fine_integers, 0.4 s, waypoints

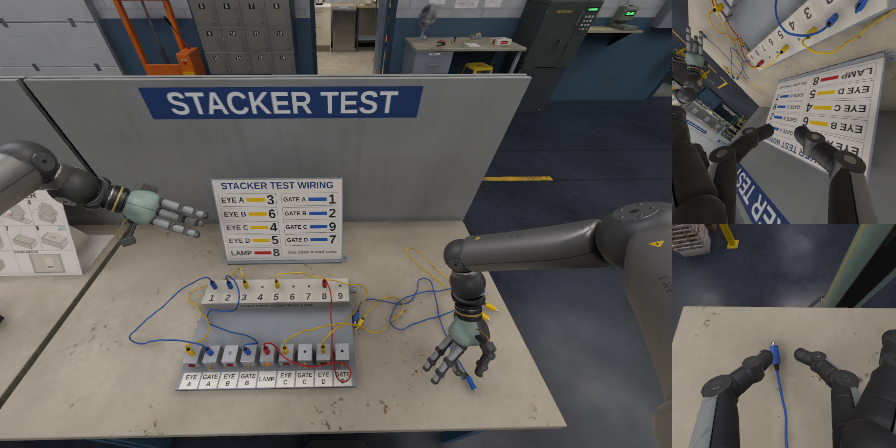R 334 -335 68, -62 -10 -78, -13 99 -2, 23, tips 0 -22 145, 23 102 129, 0 19 146, -23 103 129. L 615 364 314, 22 -72 -65, 61 62 -49, 23, tips 0 21 145, 23 -102 129, 0 -19 147, -23 -99 133. Base. Head 0 45. Camera 138 1 789, 70 0 -71, 0 -100 0
33430,-33488,6821,1491,-24661,810,2338,0,-2160,14463,2303,10223,12903,0,1948,14648,-2303,10265,12913,61524,36401,31401,7134,24018,-9576,2279,0,2109,14481,2303,-10237,12910,0,-1940,14661,-2303,-9860,13270,0,0,0,-5,7862

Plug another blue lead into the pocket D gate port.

33713,-35136,1217,2831,-24678,1307,2317,0,-2221,14487,2303,10228,12898,0,1966,14655,-2303,10237,12967,61473,36471,31407,7134,24007,-9600,2292,0,2097,14471,2303,-10220,12945,0,-1952,14659,-2303,-10204,12927,-2,-4,-4,-1,7865
